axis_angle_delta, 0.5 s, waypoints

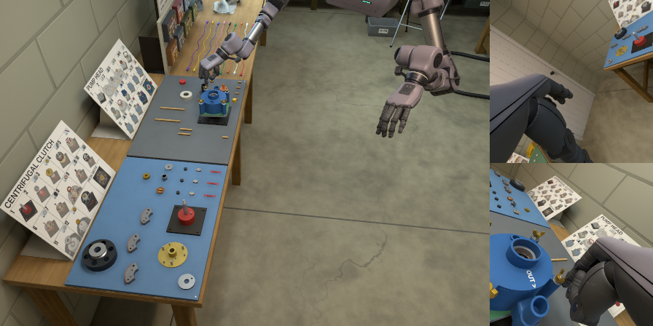R 378 -514 126, 27 -11 -96, 90 -33 29, 0, tips 21 44 81, 21 50 126, 5 43 74, -11 40 66, -27 38 60. L 522 385 407, 26 20 -94, -95 24 -21, 96, tips 15 12 123, 26 -105 124, 5 -106 125, -16 -106 122, -40 -102 103. Base. Camera 1569 616 1213, -57 -43 -70, -61 80 0

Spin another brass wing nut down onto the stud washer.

right position: 1.7 1.5 1.1; rotation: 0.78 -0.38 0.49 0.4; thumb: 0.0 0.0 0.0; index: 0.0 -0.4 -0.1; middle: 0.0 0.0 0.0; ring: 0.0 0.0 0.0; little: 0.0 0.0 0.0
left position: 0.0 0.1 0.0; rotation: 0.99 -0.13 0.09 0.1
base: 0.0 0.0 0.0
